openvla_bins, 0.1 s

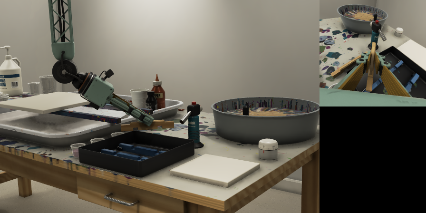R -50 46 1632, 83 51 22, 15 17 -97, 15. Base. Camera 1236, -4 -98 -18

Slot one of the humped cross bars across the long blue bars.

128 130 117 128 114 127 0 128 128 128
